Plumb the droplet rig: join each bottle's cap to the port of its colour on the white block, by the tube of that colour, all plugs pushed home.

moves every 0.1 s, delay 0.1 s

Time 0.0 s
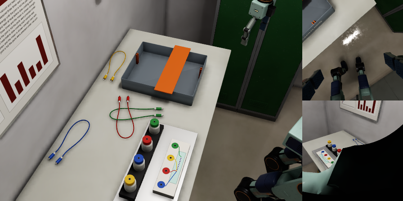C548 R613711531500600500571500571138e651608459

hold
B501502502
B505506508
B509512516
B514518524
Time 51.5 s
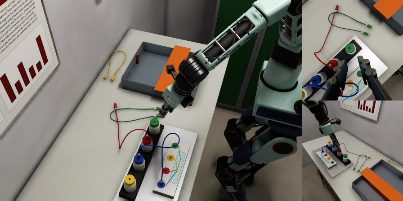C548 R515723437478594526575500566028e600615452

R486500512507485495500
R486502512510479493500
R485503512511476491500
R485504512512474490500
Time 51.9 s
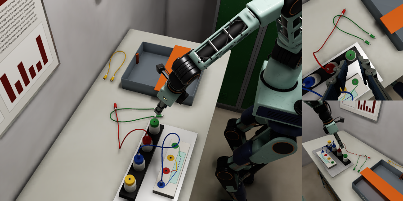C548 R509723442479593530558487580028e596618451

R484504513512473489500
R483505513512473489500
R482506515512474488500
R482508516512475487500
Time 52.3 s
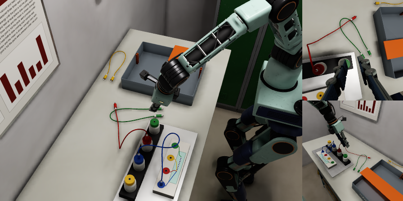C548 R502725448480590538519465592028e588622451

R481509517512475487500
R479510517511475487500
R479511517511475486500
R478512519511475485500
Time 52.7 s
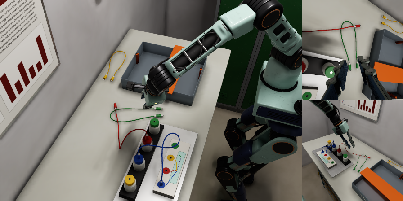C548 R494729455482587547476450583028e579628451

R478513519511476485500
R478514519511476484500
R478516519511476483500
R477518519511477483500
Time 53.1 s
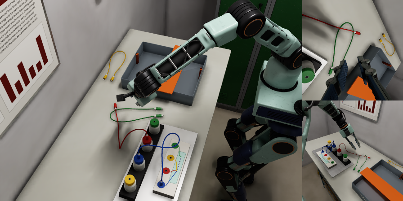C548 R484734464485583554437450559028e569638452

R477519519510478483500
R478520519510478482500
R479520519510478482500
R479522518510478481500
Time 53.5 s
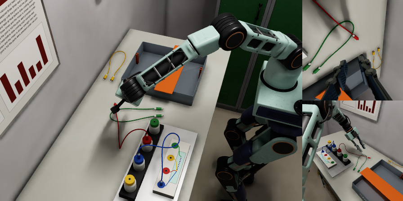C548 R475743472487578562410465526028e559651454

R478525518509479482500
R478530520509481482500
R480531517506486486500
R484530513504491492500
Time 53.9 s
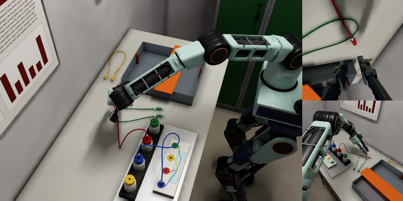C548 R465754481489572568401492493028e550669456

R490524509502495497500
R495518504
R498509502
R499503500
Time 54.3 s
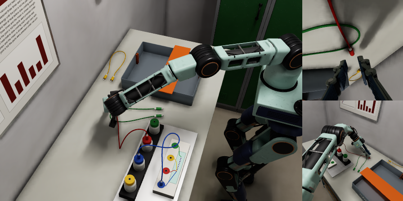C548 R461765485489571570401500484028e547683458

hold
hold
hold
R500502499500499500500
R500505499
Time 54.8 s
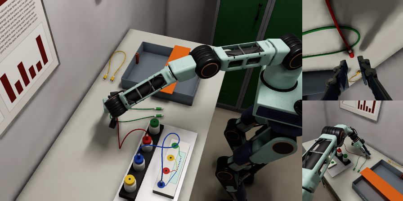C548 R460765485489571570401500484028e547683458

R499506498500499500500
R499506498500499500500
R500505499500499500500
R500505500
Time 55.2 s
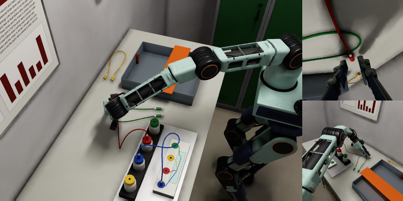C548 R460768484488571570402500483028e547685457

R500505500
R500506500
R500505500
R500505500
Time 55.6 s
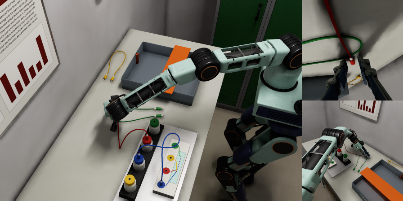C548 R460770484487571570402500482028e547686457

R500505500
R500500500
hold
hold
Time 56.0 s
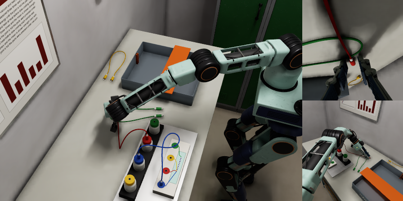C548 R460771484488571570402500482028e547687457

R500500500
hold
hold
R500500500500500500472
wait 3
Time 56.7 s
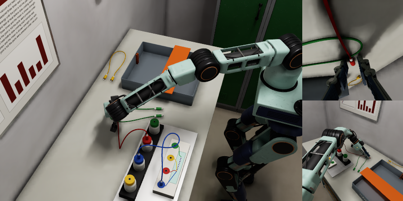C548 R460771484488571570402500482022e547687457

hold
hold
hold
hold
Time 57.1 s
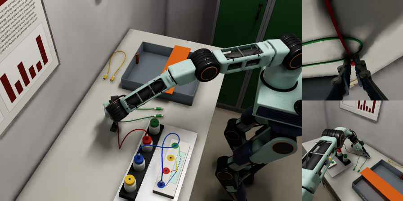C548 R460771484488571570402500482011e547687457

hold
hold
R501488499
R502475497
R507462492499500501500
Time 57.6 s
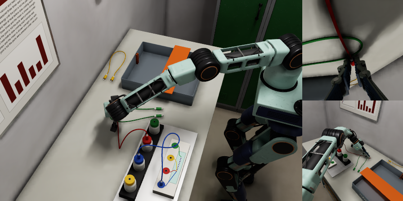C548 R460769484487571570402500482011e547685457

R513455487499502503500
R520452480497507509500
R525457476495511515500
R528464473493515520500
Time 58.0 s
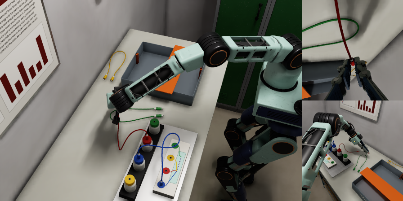C548 R465751478485571568401492486011e552664455

R528471472492517522500
R528477472491518522500
R528480471490518523500
R528483469489518523500
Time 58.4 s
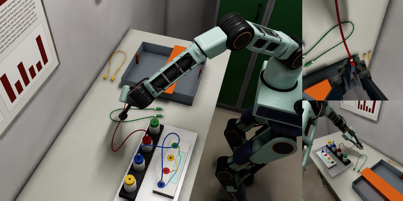C548 R477737466477573565409460512011e565644449

R529485468488519522500
R529488467488519521500
R528489466487518521500
R527491464486518521500
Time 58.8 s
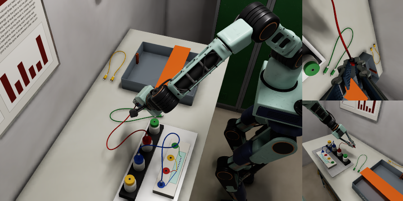C548 R490731452468574560435437542011e579633443

R527494464486518521500
R525497464485519521500
R524499464485518520500
R522501465484518519500
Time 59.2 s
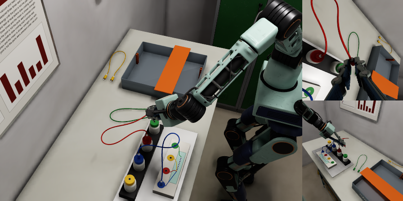C548 R501728436459573554472434569011e591627438

R521503464482518519500
R519506465482518519500
R518508465481518519500
R515512467480518518500
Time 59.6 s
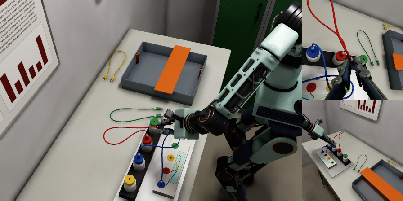C548 R510729420451573548512451586011e601627431

R513515468480518518500
R511523468481517516500
R510531467481515514500
R507536474487510509500
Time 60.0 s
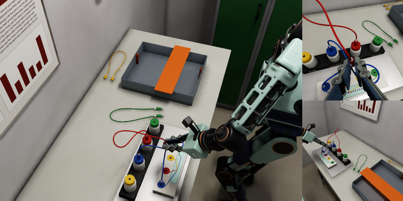C548 R516736406443571541544484588011e608632422

R504536483494505505500
R501529492
R501520497
R500510499
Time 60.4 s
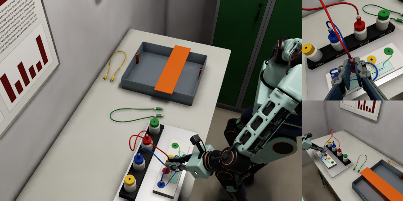C548 R518751398440570539554499584011e610643412

R500504500
hold
hold
hold
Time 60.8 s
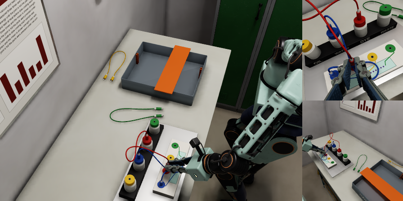C548 R518753397440570539554500584011e609644411

hold
hold
hold
hold
